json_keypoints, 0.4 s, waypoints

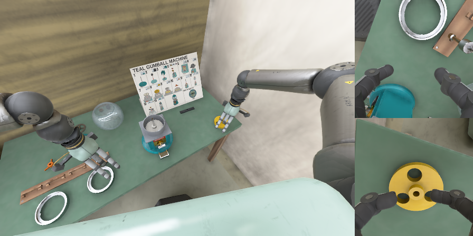R 561 -406 54, 0 0 -100, -67 74 0, 39, tips 0 -30 129, 23 102 130, 0 27 131, -23 102 130. L 377 279 190, 0 0 -100, 69 72 0, 55, tips 0 38 145, 23 -103 129, 0 -35 146, -23 -102 129. Base. Camera 126 -13 727, 59 -10 -80, -17 -99 0
{"right": {"points": [561.2, -405.6, 174.1, 581.3, -427.8, 54.2, 541.3, -384.0, 54.0], "thumb": [0.0, -29.7, 128.8], "index": [23.0, 101.6, 130.1], "middle": [0.0, 27.3, 130.7], "ring": [-23.0, 102.0, 129.8]}, "left": {"points": [376.9, 279.6, 309.6, 403.1, 306.3, 189.5, 350.9, 252.2, 189.6], "thumb": [0.0, 37.5, 145.1], "index": [23.0, -102.7, 129.1], "middle": [0.0, -35.3, 146.4], "ring": [-23.0, -102.4, 129.2]}, "base": [0.0, 0.0, 0.000]}

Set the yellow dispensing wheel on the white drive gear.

{"right": {"points": [560.8, -406.5, 162.8, 581.2, -428.5, 42.8, 542.2, -383.4, 42.7], "thumb": [0.0, -29.3, 128.6], "index": [23.0, 102.3, 130.1], "middle": [0.0, 27.1, 131.0], "ring": [-23.0, 103.5, 129.1]}, "left": {"points": [376.7, 279.9, 309.5, 403.0, 306.6, 189.5, 350.7, 252.5, 189.6], "thumb": [0.0, 37.4, 145.1], "index": [23.0, -102.1, 129.5], "middle": [0.0, -35.0, 145.9], "ring": [-23.0, -102.4, 129.3]}}
